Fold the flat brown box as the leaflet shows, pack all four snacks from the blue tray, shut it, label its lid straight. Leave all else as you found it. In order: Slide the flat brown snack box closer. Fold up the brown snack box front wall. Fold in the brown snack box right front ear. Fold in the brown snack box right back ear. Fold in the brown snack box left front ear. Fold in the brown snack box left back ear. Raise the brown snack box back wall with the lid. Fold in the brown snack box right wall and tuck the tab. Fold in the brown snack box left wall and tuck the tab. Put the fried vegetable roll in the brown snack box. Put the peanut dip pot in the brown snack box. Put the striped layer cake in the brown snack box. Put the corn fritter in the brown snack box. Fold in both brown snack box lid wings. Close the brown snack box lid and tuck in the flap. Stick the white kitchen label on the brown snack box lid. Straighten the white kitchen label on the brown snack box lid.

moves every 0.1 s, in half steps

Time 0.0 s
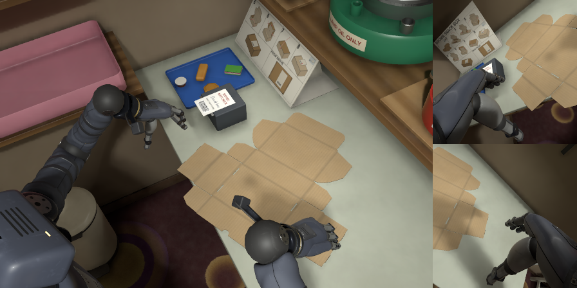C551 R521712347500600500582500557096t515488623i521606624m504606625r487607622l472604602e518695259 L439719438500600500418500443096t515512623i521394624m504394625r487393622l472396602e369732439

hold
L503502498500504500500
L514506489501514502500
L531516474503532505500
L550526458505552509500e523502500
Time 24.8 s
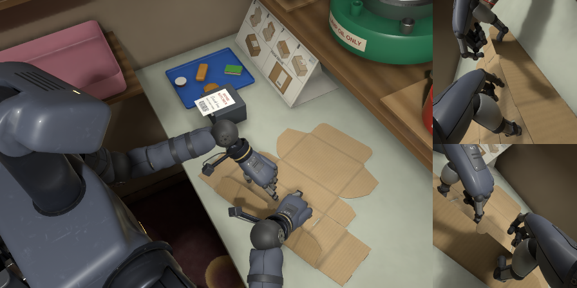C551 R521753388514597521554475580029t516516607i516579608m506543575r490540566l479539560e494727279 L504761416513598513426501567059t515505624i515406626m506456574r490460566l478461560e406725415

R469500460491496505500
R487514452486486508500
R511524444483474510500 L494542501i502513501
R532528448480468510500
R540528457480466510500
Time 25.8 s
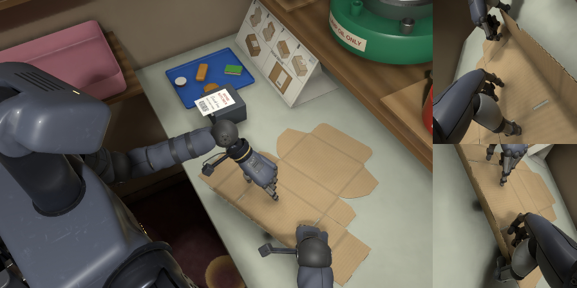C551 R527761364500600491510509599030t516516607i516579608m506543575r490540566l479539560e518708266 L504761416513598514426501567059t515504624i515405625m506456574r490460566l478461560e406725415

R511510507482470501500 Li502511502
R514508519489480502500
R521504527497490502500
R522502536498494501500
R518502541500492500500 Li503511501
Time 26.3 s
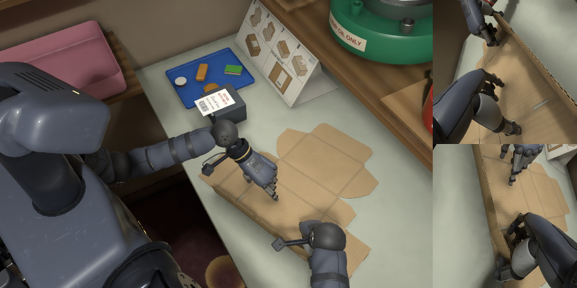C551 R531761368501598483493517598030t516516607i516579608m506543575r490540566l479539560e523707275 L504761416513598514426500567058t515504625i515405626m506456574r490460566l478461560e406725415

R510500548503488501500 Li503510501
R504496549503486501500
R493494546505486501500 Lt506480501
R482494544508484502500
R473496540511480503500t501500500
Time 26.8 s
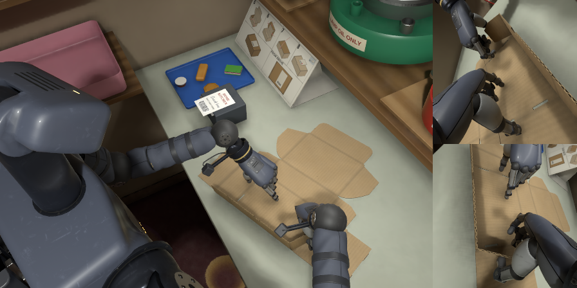C551 R529760380503599488480513597030t516516607i516579608m506543575r490540566l479539560e524709285 L504761417513598514426500567058t515504624i515405625m506456574r490460566l478461560e406725415

R468500536512478504500 Li502510502
R464502529515476505500
R460504522518474506500 Li502509502
R458506512517470508500 Li502509501
R459508506515468510500
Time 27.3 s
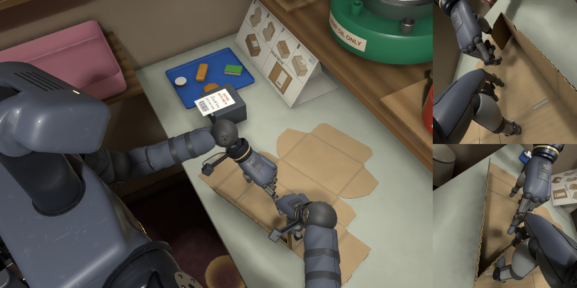C551 R519759387500600501459499591030t516515607i516579608m506543575r490540566l479539560e522711287 L504761417513598514426500567058t515503624i515404626m506456574r490460566l478461560e406725415

R468510501513470511500 Lt506481502
R474508499512474509500
R482506497509478506500t499500500
R489506497503482505500
R496504500501488502500
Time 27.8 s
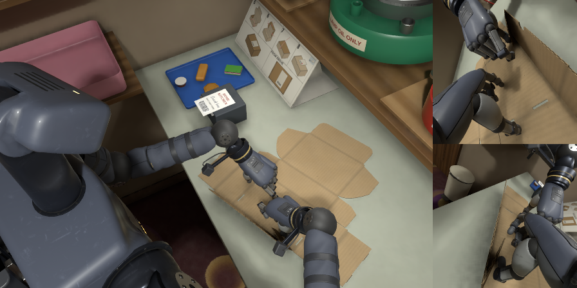C551 R510760386492599511437486577030t515516607i516579608m506543575r490540566l479539560e521712287 L504761417513598514426500567058t515504625i515404625m506456574r490460566l478461560e406725415

hold
R504504502
Rt501500500 Li503508502
hold
hold
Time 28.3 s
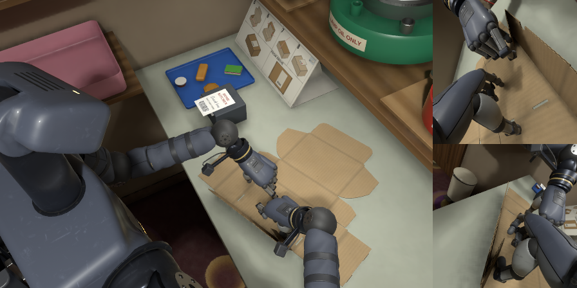C551 R509760386492599511435486575030t515516607i516579608m506543575r490540566l479539560e521712287 L504761417513598514426500567058t515503625i515404626m506456574r490460566l478461560e406725415

R505504504 Li502508501
R505506504 Lt506482501
hold
R505504504 Li502507501
hold
hold
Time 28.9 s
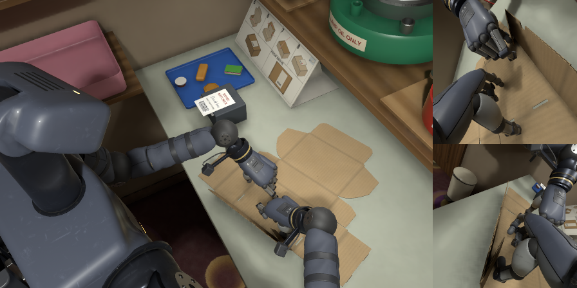C551 R510761386492599511436486575030t516515607i516579608m506543575r490540566l479539560e521712287 L504761417513598514426500567058t515503624i515404625m506456574r490460566l478461560e406725415

hold
R518500506497500499500
R532496506493500497500
R548490501490500495500
R559490493489500493500
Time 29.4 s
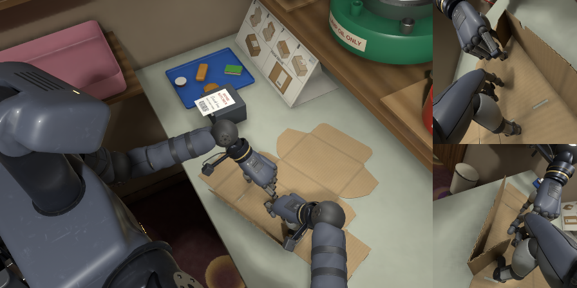C551 R515759386494600507435491576030t516515607i516579608m506543575r490540566l479539560e524710290 L504761417513598514426500567058t515503624i515404625m506456574r490460566l478461560e406725415

R580492493495500496500 Lt506482502
R596496500
R600502522502498503500
R594506543502494503500
R594512546502494503500
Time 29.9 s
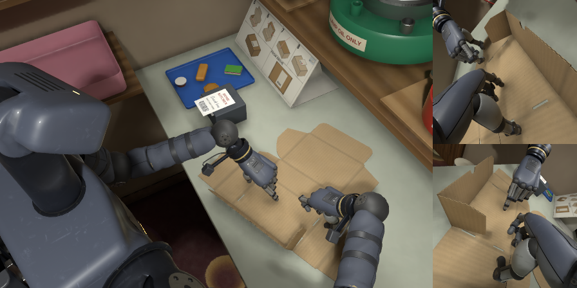C551 R541758390494600506433491574030t516515607i516579608m506543575r490540566l479539560e529705299 L504761417513598514426500567058t515504624i515404625m506456574r490460566l478461560e406725415

R596516538503494501500
R583518525 Li502506502
R568516515500498500500
R561516512500498500500
R550514509500498500500 Lt506483501
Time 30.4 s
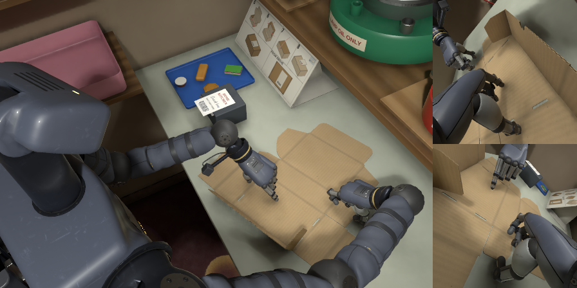C551 R560761395493599508431489571030t516515607i516579608m506543575r490540566l479539560e531696321 L504761417513598514426500567058t515503625i515404626m506456574r490460566l478461560e406725415

R527510507
hold
Li502506501
R505506501498500501500
Lt506484502i502506500
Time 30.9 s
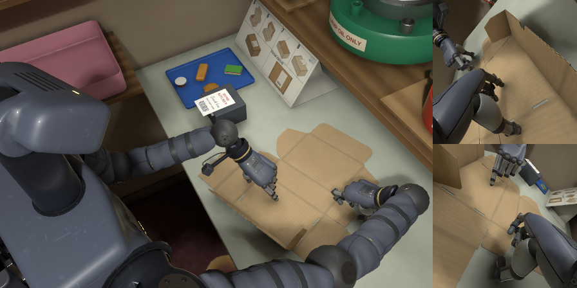C551 R561761395493599508430490571030t516515607i516579608m506543575r490540566l479539560e531692327 L504761417513598514426500567058t515503624i515404626m506456574r490460566l478461560e406725415

hold
R504508502
R502518503 Li503505501
R501524506
R501520506
